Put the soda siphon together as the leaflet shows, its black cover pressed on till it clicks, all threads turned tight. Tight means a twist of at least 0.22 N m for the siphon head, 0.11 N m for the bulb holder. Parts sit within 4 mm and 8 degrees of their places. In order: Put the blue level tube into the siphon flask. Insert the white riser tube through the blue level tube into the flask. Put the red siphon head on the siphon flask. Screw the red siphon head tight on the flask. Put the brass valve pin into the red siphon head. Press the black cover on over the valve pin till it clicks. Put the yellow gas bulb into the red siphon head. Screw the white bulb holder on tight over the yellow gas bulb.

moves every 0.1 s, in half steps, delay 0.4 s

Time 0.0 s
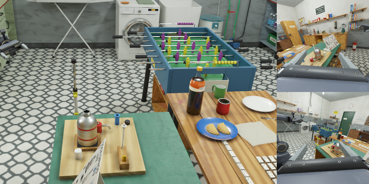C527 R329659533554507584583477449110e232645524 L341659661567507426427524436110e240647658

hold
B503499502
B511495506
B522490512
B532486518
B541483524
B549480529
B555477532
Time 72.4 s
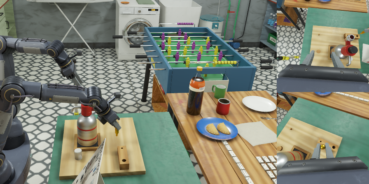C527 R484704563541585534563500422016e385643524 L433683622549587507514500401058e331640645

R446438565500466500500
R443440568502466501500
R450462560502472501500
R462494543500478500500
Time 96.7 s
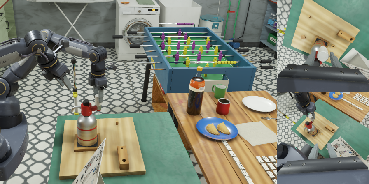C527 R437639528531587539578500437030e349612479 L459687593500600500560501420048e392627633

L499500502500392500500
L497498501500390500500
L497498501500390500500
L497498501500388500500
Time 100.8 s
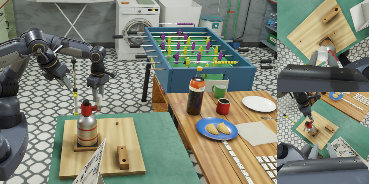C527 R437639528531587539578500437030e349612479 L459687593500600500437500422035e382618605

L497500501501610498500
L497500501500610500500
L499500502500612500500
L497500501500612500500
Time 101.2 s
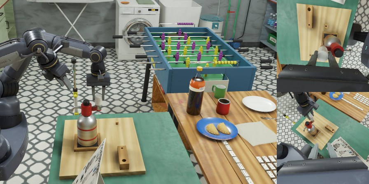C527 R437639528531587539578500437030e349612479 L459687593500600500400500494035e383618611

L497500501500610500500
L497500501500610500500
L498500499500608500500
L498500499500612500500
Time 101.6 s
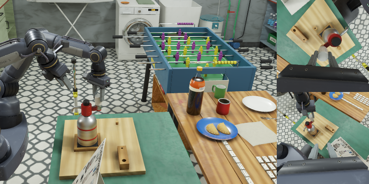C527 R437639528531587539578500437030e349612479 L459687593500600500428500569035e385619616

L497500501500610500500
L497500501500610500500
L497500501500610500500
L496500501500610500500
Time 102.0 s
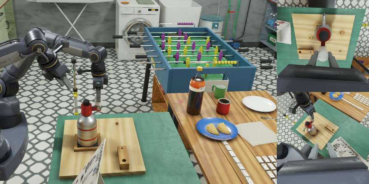C527 R437639528531587539578500437030e349612479 L459687593500600500502500600035e386620620

L496500501500612500500
L496500501500610500500
L496500501500610500500
L496500501500610500500
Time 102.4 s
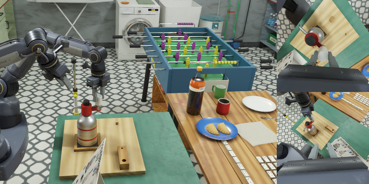C527 R437639528531587539578500437030e349612479 L459687593500600500574500567035e388622625

L497500501500612500500
L497500501500610500500
L497500503500610500500
L497500503500610500500
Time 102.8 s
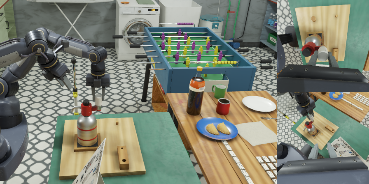C527 R437639528531587539578500437030e349612479 L459687593500600500600500491035e389623629

L497500503500610500500
L497500503500608500500
L497500501501592498500
L497500501501572498500
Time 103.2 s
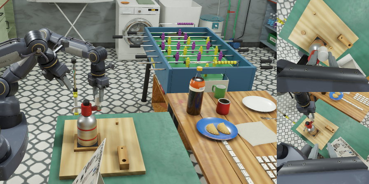C527 R437639528531587539578500437030e349612479 L459687593500600500561500421035e391626632

L497500501500538500500
L497500501500514500500
hold
hold
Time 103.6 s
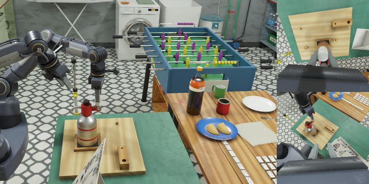C527 R437639528531587539578500437030e349612479 L459687593500600500488500401035e393628635

L497500501500500500514
hold
hold
hold
hold
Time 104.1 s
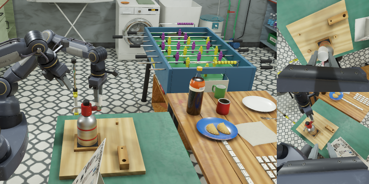C527 R437639528531587539578500437030e349612479 L459687593500600500471500404035e393629636

hold
L497498501500482500500
L497498501500450500500
L498498499501422498500
L496498499501404498500
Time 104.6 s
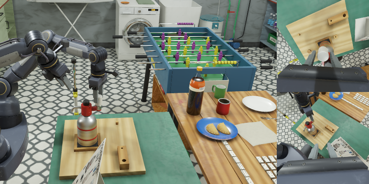C527 R437639529531587539578500437030e349612479 L459688593500600500471500404049e393629636

L496498499500394500500
L498498499500390500500
L500498500500388500500
L497498501500388500500
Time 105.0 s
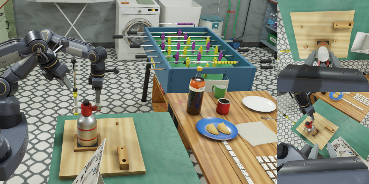C527 R437639529531587539578500437030e349612479 L459688593501600500513500401049e392628635

L497498501498390499500
L498498499501390498500
L499498502500388500500
L500498500500388500500e498496487
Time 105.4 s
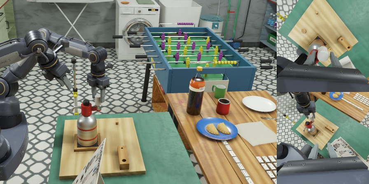C527 R437639528531587539578500437030e349612479 L459688593500600501582500442049e391625631

L499498502500390500500
L499500502500392500500
L497498501499388497500
L497498501501390498500
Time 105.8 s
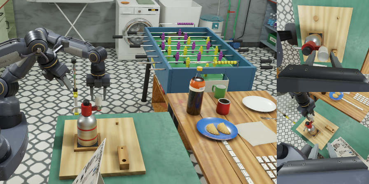C527 R437639528531587539578500437030e349612479 L459687593500600500598500521049e389623627

L497498501500390500500
L497500501500392500500
L497498503498388499500
L497498501498390499500
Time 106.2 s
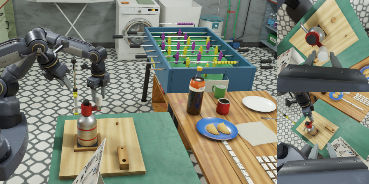C527 R437639528531587539578500437030e349611479 L459687593501600500551499586049e387621624

L497498501500388500500
L497500501500390500500
L497498503500392500500
L497498503500390500500
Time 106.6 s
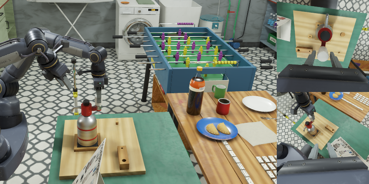C527 R437639528531587539578500437030e349611479 L459687593500600500472500596049e386619619

L497498501501392498500
L496500501501390498500
L496500501500388500500
L497500501498392499500
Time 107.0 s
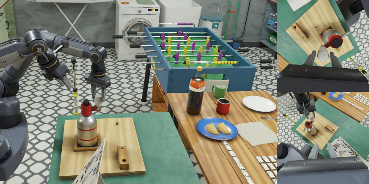C527 R437639528531587539578500437030e349611479 L459687593500600500410500544049e385618614

L497498501501392498500
L496498501500390500500
L496498501500400500500
L497500501500416500500
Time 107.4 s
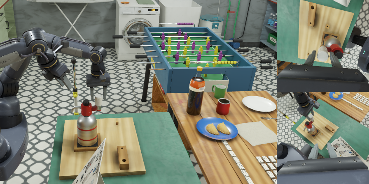C527 R437639528531587539578500437030e349611479 L459688593500600500406500465049e383618609

L498500499501444498500
L497498501
L497498501500496500500
hold
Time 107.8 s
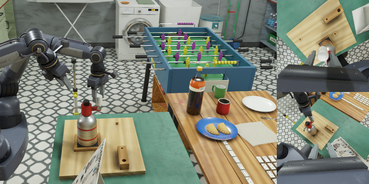C527 R437639528531587539578500437030e349611479 L459687593500600500458500409049e382618603

hold
L497498501500500500460
L497498501500500500460
L497498501500500500460
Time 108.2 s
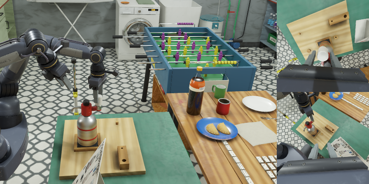C527 R437639528531587539578500437030e349611479 L459688593500600500474501403049e381618601

L497498503500500500460
L497498501500500500490
L497498501500500500490
L497498501500518500490
L497498501500548500500
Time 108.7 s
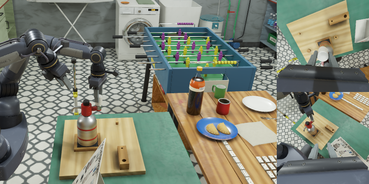C527 R437639528531587539578500437030e349611479 L459687593500600501474501403035e382618601

L497500503500574500500
L497500503500592500500
L497500503500602500500
L497500501500606500500
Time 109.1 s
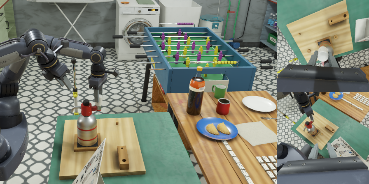C527 R437639528531587539578500437030e349611479 L459687593500600501470500405035e382618602

L497500501500606500500
L497500501500604500500
L497500501500606500500
L497500501500604500500
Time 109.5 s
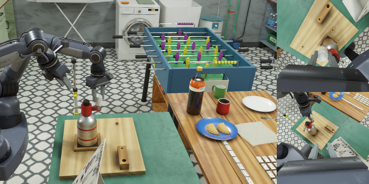C527 R437639528531587539578500437030e349611479 L459688593500600500418501442035e382618607

L497500501500604500500
L497500501502608501500
L497500501502606501500
L497498501500604500500
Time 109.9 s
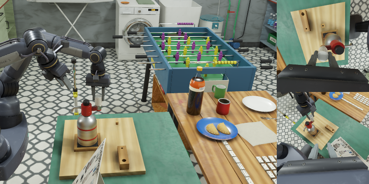C527 R437639528531587539578500437030e349611479 L459688593501600500402501518035e383618612

L497498501501602503500
L497500501502606501500
L497500501502608501500
L498500499502604501500
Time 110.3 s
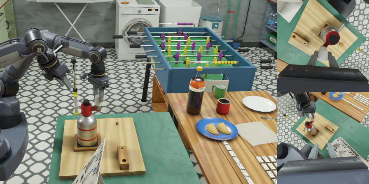C527 R437639528531587539578500437030e349611479 L459688593501600500444500583035e385619617

L498500499502602501500
L497500501502604501500
L497500501502604501500
L497498501500604500500
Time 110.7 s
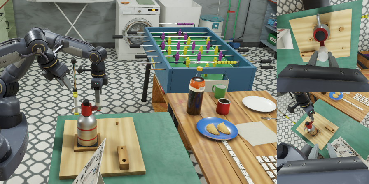C527 R437639528531587539578500437030e349611479 L459688593500600500519500598035e386620621

L496498501500606500500
L496500501501606498500
L496500501500606500500
L497500501500604500500
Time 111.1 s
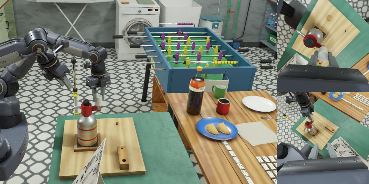C527 R437639529531587539578500437030e349611479 L459688593500600500582500558035e388622625

L496500501500604500500
L496498501500606500500
L496498501500604500500
L497500501500604500500
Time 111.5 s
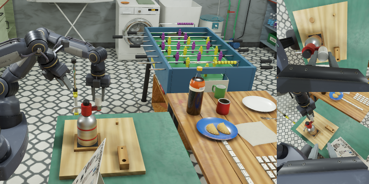C527 R437639528531587539578500437030e349611479 L459688593500600500598500482035e390624629

L497500501500600500500
L497498501500586500500
L497498501500572500500
L497498501500556500500
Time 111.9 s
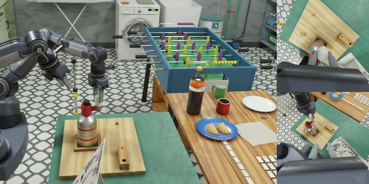C527 R437639529531587539578500437030e349611479 L459688593500600500557500418035e391626632

L497498501500542500500
L497498501500530500500
L497498501500518500500
L497498503500510500500
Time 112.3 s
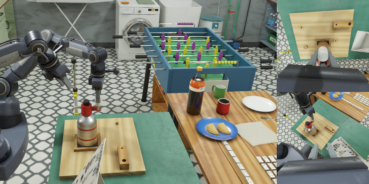C527 R437639529531587539578500437030e349611479 L459688593500600500495500400035e393628635

hold
hold
L497498503500504500514
hold
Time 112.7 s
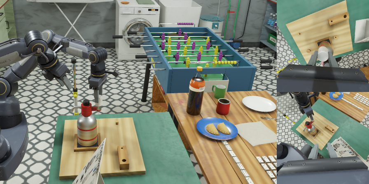C527 R437639528531587539578500437030e349611479 L459688593500600500474500404035e393629636

hold
hold
hold
L496480501501500498500
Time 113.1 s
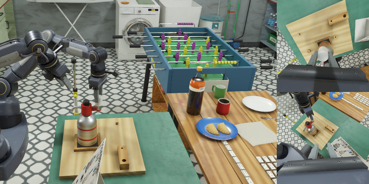C527 R437639528531587539578500437030e349611479 L459688593500600500472500404035e393629636

L495452503
L483444516497492491500e469478520
L465460537494482479500
L450478554494476471500
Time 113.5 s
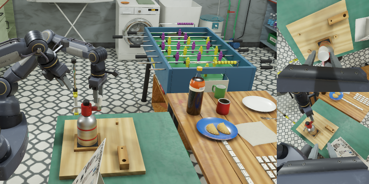C527 R437639529531587539578500437030e349611479 L459688593500600500471500404049e393629636

L444492558494476471500
L444502560496476472500
L444508560499476470500
L444510560499476470500
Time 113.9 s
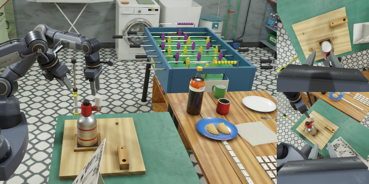C527 R437639529531587539578500438030e349611479 L454678598511599498480500402049e385623641

L443512562501474471500
L453516550501478475500
L462520541502482480500
L478516525502490488500
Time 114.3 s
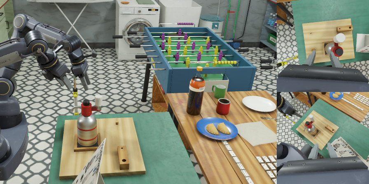C527 R437639529531587539578500438030e349611479 L442679611534594500498501400049e359613649

L491506510
hold
L498498499500500500500
hold
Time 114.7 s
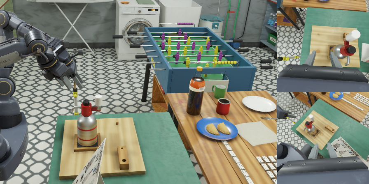C527 R437639529531587539578500437030e349611479 L433683621549587507514500401049e337608647

hold
hold
hold
hold
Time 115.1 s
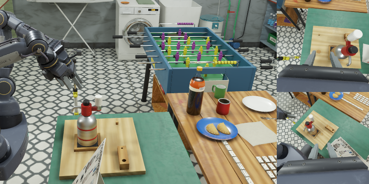C527 R437639529531587539578500437030e349611479 L433683622550586507514500401049e335608646

hold
hold
hold
hold
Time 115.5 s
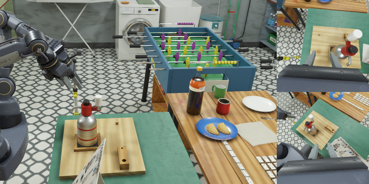C527 R437639529531587539578500437030e349611479 L433683622550586507514500401049e335608646

hold
hold
hold
hold
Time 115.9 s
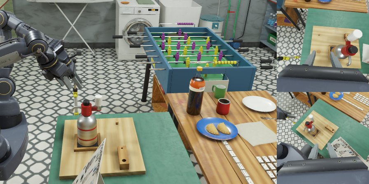C527 R437639529531587539578500437030e349611479 L433683622550586507514500401049e335608646

done
